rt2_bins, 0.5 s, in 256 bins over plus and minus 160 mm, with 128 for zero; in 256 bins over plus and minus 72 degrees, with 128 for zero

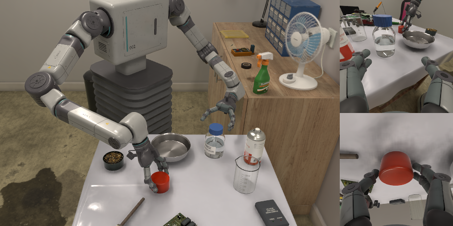R 579 -378 32, 35 17 -92, -42 91 0, 71, tips 0 -46 146, 12 42 147, -12 42 147. L 534 22 71, 22 -94 -26, -97 -23 0, 112, tips 0 65 145, 12 -64 147, -12 -64 147. Camera 1170 -931 817, -59 61 -53, 72 70 0

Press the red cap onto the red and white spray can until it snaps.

0 128 129 135 128 128 128 149 128 133 127 128 125 127 128 125 127 128 128 128 128 128 128 28 128 128 128 128 128 128 128 128 128
